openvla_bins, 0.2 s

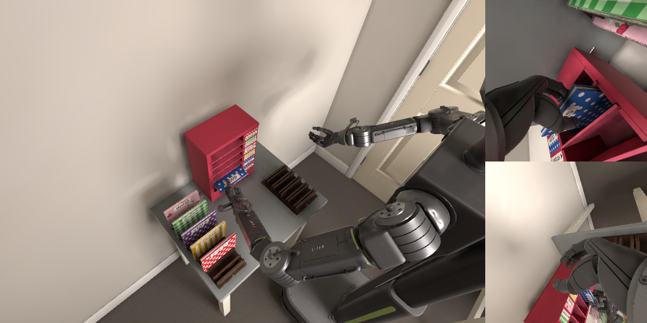R 312 -133 1173, -91 -41 9, -14 50 85, 29, tips 13 18 105, 20 61 106, 5 60 105, -8 33 55, -18 32 50. L -62 94 1132, -30 -83 47, 2 -49 -87, 25, tips 13 -20 105, 24 -56 105, 7 -58 105, -8 -34 50, -18 -32 46. Base. Camera 1076, 4 -60 -80

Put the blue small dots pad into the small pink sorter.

128 128 128 128 128 128 93 128 128 128 128 128 128 128 128 128 128 128 128 128 128 128 143 131 123 127 117 130 104 128 127 128 127 128 128 127 128 128 128 128 130 128 128 129 128 128 128
